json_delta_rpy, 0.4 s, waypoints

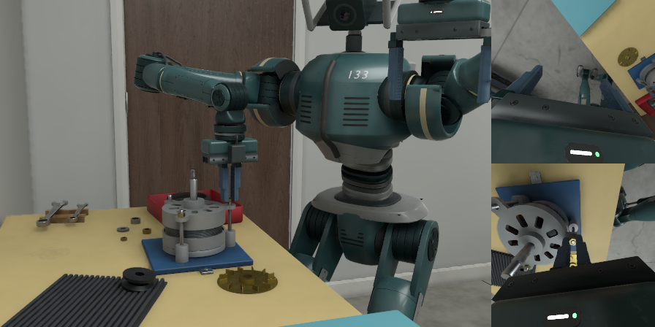R 355 -111 124, 1 0 -100, -90 43 -1, 12. L 455 352 356, 0 0 -100, 0 -100 0, 110. Base. Camera 1206 612 381, -77 -61 -17, -62 78 1

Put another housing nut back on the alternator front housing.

{"right": {"position": {"x": 0.2, "y": 0.2, "z": -4.7}, "rotation": {"roll": 0.0, "pitch": 0.0, "yaw": -5.5}, "grip": 0.00}, "left": {"position": {"x": -0.1, "y": -0.1, "z": 0.0}}, "base": {"forward": -0.1, "left": 0.0, "turn_left": 0.0}}
